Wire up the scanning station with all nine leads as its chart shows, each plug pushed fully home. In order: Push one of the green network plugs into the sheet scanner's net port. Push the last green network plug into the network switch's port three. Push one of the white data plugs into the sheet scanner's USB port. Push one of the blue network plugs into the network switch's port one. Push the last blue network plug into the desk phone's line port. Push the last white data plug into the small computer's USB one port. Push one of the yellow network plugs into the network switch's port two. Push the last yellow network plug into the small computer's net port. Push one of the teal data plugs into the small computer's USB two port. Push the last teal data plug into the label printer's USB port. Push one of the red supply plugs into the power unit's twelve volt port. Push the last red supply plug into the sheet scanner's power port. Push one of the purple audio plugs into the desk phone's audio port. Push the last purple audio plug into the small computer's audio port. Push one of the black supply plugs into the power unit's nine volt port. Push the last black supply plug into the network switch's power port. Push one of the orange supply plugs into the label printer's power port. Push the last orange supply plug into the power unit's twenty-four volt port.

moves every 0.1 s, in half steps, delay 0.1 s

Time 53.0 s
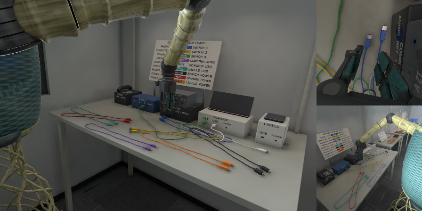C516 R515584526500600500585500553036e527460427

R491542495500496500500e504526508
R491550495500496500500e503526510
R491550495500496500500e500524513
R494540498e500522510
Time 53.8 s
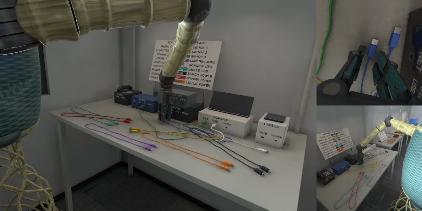C516 R513600525500600500583500556028e527470431

hold
R499504502
R499504502
hold
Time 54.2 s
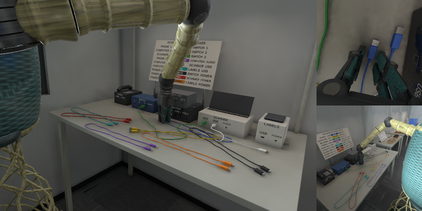C516 R513602525500600499583500556028e527471432

R499504502502500501490
R499504502502500501490
R499504502500500500490
R497504500500500500482
R498502499
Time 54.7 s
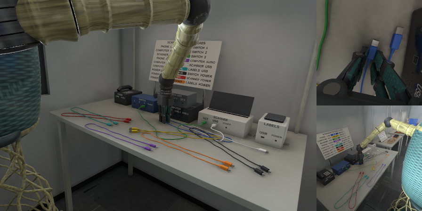C516 R513602525500600499583500557018e527471432

hold
R501500498
R501490498
R500474500
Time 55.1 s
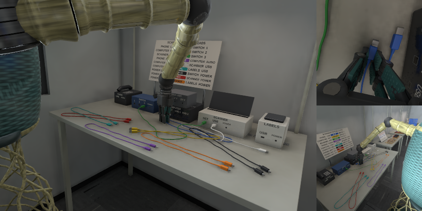C516 R513602525500600500582500557013e527471432

R500444500
R495420503500502500500e499454479
R474412520500514500500e489450494
R448424540500530500500e474454526
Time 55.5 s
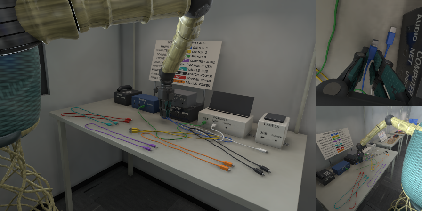C516 R513592525500600500583500556013e527464429

R424450560497544500500e458464559
R410476571499552502500e448476579
R406494573500554500500e442488586
R407498572500554500500e438490584
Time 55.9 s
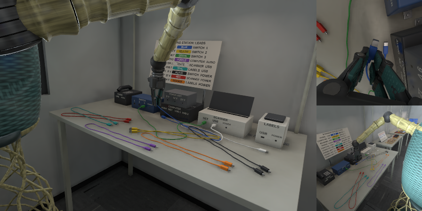C516 R499580537500600500596500529013e519456439

R404500572500556500500e433494585
R403500574502556501500e430496582
R405500575502556501500e427500580
R406500573500554500500e422500576
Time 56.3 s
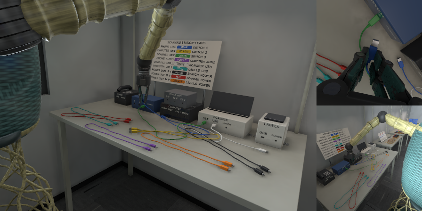C516 R478580553500600499599500488013e504455458

R410506569500552500500e423506571
R419514566502548501500e428514565
R438530558502538501500e441528555
R460546547502528501500e456542546
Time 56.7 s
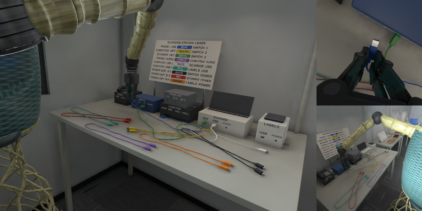C516 R459582568500600499587500451013e488456474

R484552533502516501500e476546530
R501548518e489542520
R507534508e497528510
R505522504501500498500e497518508
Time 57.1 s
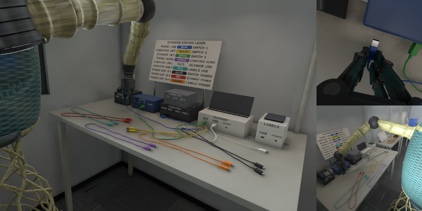C516 R455592576499600499579500439013e481466481

hold
hold
R503500500
hold
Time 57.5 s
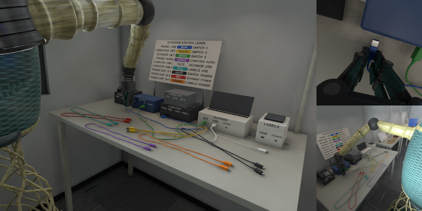C516 R455595577500600500579500439013e481468482

hold
hold
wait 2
R502498501
R503500505
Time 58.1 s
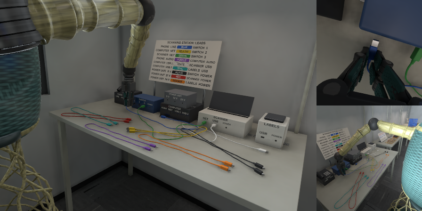C516 R455595576500600500579500439013e481468482

R507500508
R508500509
R508498512
R508498512
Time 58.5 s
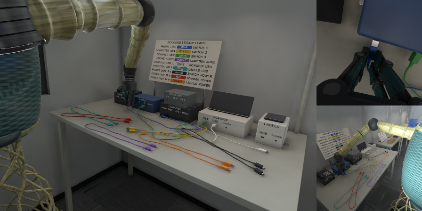C516 R457595578500600500579500439013e481469482

R508500512
R510498513
R513498516
R513498516
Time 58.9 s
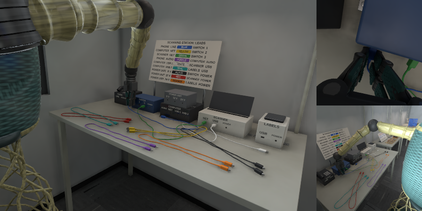C516 R458595580499600499580500439013e480471483

hold
hold
R503498502
R500498500
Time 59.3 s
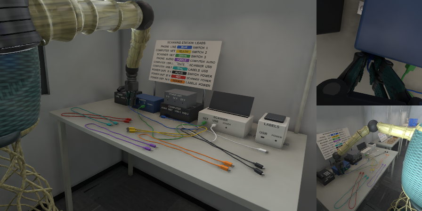C516 R459595581499600499580500439013e480472483

R498498499
hold
hold
R501498498500502500522
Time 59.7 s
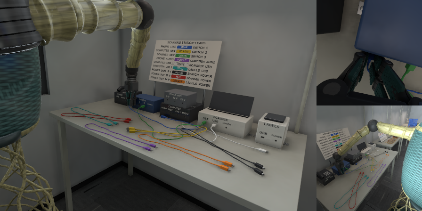C516 R459595581500600499580500439013e480472483

hold
hold
hold
R497492500
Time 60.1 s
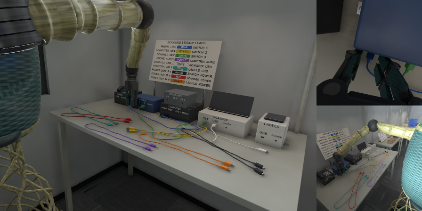C516 R459595581500600499579500439036e480471483

R498480499
R496464489500496500500e511472486
R493452474500490500500e520460478
R510456459500474500500
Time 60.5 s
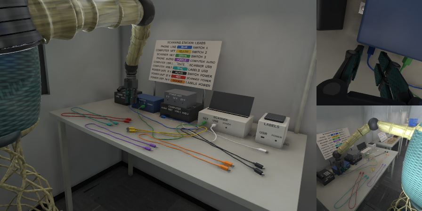C516 R459590580500600500580500440036e481468482

R538474446500450500500
R562490442500434500500
R572498442500428500500e576504440
R574498442500426500500e574508439
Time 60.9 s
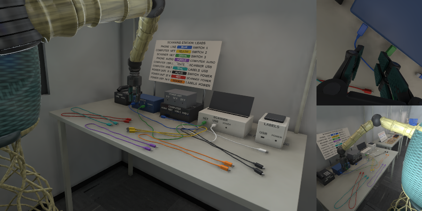C516 R467585568500600500597500475036e491461473

R574498442500426500500e571510436
R573498443500426500500e567510435
R576500440498426499500e562510435
R573500443498430499500e557510435
